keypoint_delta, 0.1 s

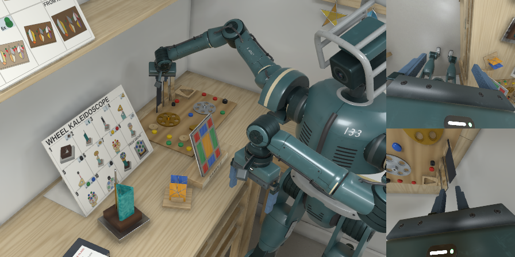R -77 965 1653, -5 80 59, -100 0 -8, 24. L 199 804 809, 0 100 0, -69 0 72, 110. Base. Camera 1145, 4 60 80, 100 -6 0

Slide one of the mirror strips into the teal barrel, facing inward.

R484495510525513472526513490 L500500500 B500500500
